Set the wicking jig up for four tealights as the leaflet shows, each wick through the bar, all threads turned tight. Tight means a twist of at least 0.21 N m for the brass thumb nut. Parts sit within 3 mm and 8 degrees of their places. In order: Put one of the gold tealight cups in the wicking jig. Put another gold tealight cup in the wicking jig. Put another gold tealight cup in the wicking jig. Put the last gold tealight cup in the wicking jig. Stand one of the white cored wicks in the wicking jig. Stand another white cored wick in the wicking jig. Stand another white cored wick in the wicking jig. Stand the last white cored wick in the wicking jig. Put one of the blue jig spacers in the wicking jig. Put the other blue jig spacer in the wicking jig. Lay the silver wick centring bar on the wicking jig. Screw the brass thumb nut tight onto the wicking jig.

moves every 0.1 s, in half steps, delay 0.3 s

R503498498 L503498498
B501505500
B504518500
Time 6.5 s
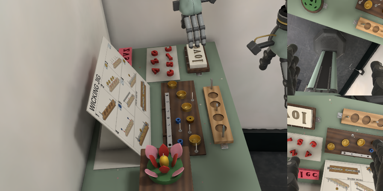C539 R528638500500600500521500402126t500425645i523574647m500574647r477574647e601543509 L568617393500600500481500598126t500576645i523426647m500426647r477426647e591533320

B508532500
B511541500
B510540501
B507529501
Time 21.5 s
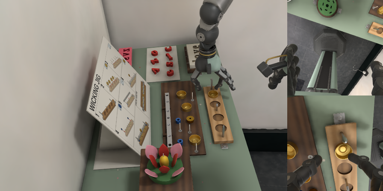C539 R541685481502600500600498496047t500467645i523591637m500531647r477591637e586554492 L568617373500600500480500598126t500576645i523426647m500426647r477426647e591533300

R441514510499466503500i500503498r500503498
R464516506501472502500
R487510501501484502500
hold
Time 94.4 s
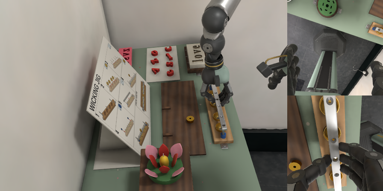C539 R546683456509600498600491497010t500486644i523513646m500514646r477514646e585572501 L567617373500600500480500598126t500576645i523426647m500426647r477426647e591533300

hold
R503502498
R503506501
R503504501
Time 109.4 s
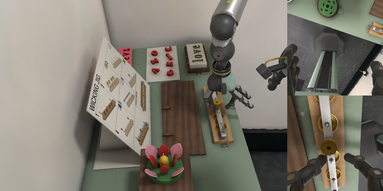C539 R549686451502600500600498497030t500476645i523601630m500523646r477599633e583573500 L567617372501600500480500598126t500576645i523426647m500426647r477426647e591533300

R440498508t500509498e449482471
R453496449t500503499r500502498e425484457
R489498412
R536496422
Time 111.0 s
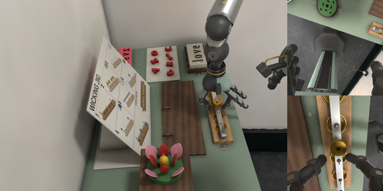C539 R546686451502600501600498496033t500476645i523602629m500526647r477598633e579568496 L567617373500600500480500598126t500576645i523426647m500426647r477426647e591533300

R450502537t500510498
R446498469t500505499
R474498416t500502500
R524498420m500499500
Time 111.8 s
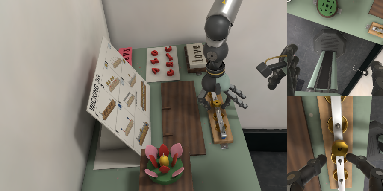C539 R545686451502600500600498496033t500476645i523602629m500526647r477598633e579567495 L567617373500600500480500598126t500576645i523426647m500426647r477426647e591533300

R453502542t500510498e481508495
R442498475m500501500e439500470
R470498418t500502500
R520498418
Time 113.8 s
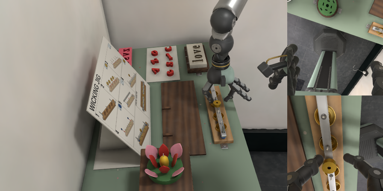C539 R548687462502600499600498497034t500471645i523602629m500523646r477598633e590568502 L568617374500600500480500598126t500576645i523426647m500426647r477426647e591533300

R549496440m500490499
R566496511m500493499e544504526
R541496573m500498500e574500538
R495498581e550502524
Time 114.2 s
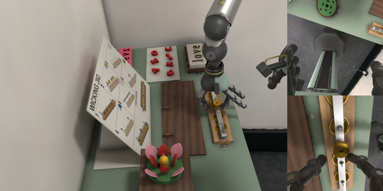C539 R544687451502600500600498496034t500475645i523602629m500527647r477598633e579567496 L567617373500600500481500598126t500576645i523426647m500426647r477426647e591533300

R461504556t500508498
R441500489
R463498427
R509498414t500501500
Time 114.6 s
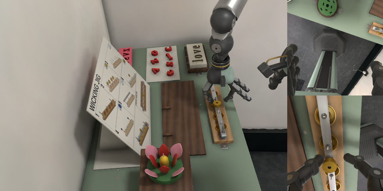C539 R548687462502600499600498497034t500472646i523602629m500523647r477598633e590568501 L568617373500600500480500598126t500576645i523426647m500426647r477426647e591533300

R550494442m500490498
R566496511e548510533
R541498569e574502541
R508500576e553498525
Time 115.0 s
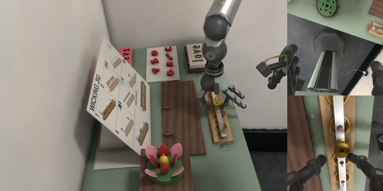C539 R544687451502600500600498496034t500475645i523602629m500526647r477598633e579567495 L567617373500600500481500598126t500576645i523426647m500426647r477426647e591533300

R490502547e507506505
R474498494t500509498
R481498470t500504499
R496498468t500501500
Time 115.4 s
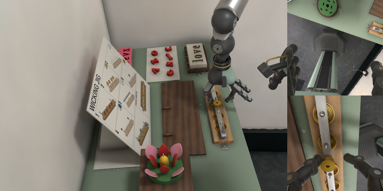C539 R550687461502600499600498497035t500470646i523602629m500523646r477598633e590568501 L568617373500600500480500598126t500576645i523426647m500426647r477426647e591533300

hold
hold
hold
hold
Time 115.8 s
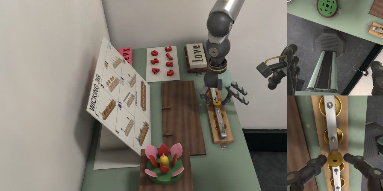C539 R546687456502600500600498496030t500475645i523602629m500523646r477598633e584569499 L567617373500600500480500598126t500576645i523426647m500426647r477426647e591533300

hold
hold
R501496497
hold
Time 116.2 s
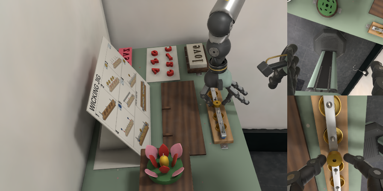C539 R546687457502600500600498496030t500475645i523602629m500523646r477598633e585569499 L568617374500600500481500598126t500576645i523426647m500426647r477426647e591533300

R502498499
hold
hold
R495498507
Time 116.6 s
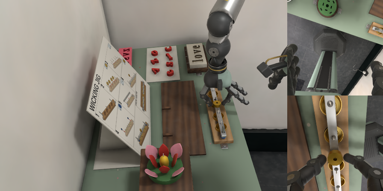C539 R546687457502600500600498496030t500475645i523602629m500523646r477598633e584569499 L567617373500600500480500598126t500576645i523426647m500426647r477426647e591533300

R485498511
R480498481
R482500448m500498500
R518500451m500494499
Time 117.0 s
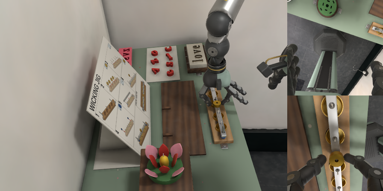C539 R545687458502600500600498496032t500475645i523602629m500524647r477598633e584569499 L567617373500600500480500598126t500576645i523426647m500426647r477426647e591533300

R558498486m500493499
R556496542m500498500e564512540
R526496579e571500536
R498498565m500501500e531502515
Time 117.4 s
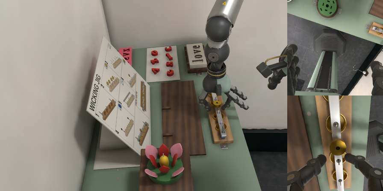C539 R546687451502600500600498496031t500475645i523602629m500524647r477598633e578567495 L567617373501600500480500598126t500576645i523426647m500426647r477426647e591533300

R480500513t500510498
R474498478
R489498467t500502499
R500498475
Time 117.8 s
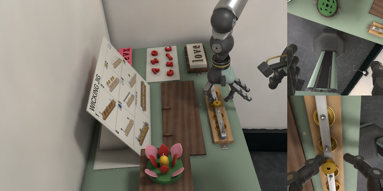C539 R549687461502600499600498497033t500472646i523602629m500523647r477598633e590569502 L568617374500600500481500598126t500576645i523426647m500426647r477426647e591533300

hold
hold
hold
hold
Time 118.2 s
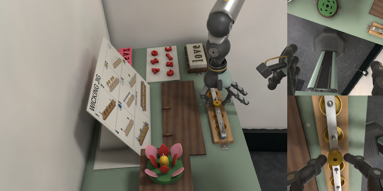C539 R546687456502600500600498496030t500476645i523602629m500523647r477598633e584569499 L567617373500600500480500598126t500576645i523426647m500426647r477426647e591533300

hold
R501498497500462500500
R502498499500428500500
R502496499500446500500
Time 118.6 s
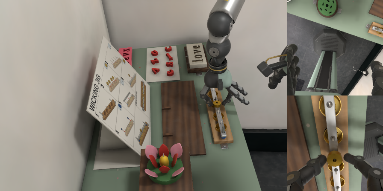C539 R546687457502600500600498496030t500475645i523602629m500523647r477598633e584569500 L568617374500600500481500598126t500576645i523426647m500426647r477426647e591533300

R502496499500480500500
hold
hold
Rt500501500m500498500
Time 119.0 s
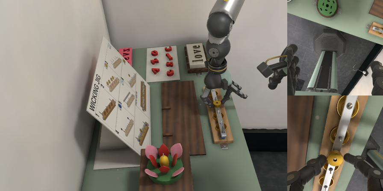C539 R546687457502600501595498530030t500475645i523602629m500523647r477598633e583567498 L567617373500600500480500598126t500576645i523426647m500426647r477426647e591533300

Rt500504500m500495500
hold
Rt500504500m500495500
Rt500501501m500500499
Rt500509497i500498502m500485494r500503497
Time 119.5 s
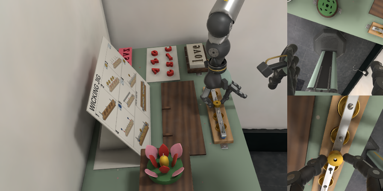C539 R546687457502600501595498531026t500477645i523602629m500521647r477598633e583567498 L567617373500600500480500598126t500576645i523426647m500426647r477426647e591533300

Rt500518492i500494505m500470486r500501500
Rt500526487m500461478r500497502
R503498496500506500500t500525488i500494505m500462479r500495504
R503498496501536502500i500494505m500462479r500494505
R502496499503566501500i500493505r500493505
